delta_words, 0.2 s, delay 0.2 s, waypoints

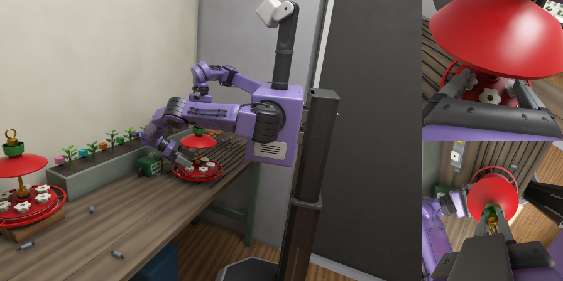R -35 323 1141, -1 100 0, 100 1 7, 24. L -68 503 1143, 88 47 -4, -5 0 -100, 94. Base. Camera 1381, 2 33 94, 100 -5 0

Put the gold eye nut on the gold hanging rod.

R down 6 cw 6 close 7 L left 1 down 4 tipaway 0 B500500500
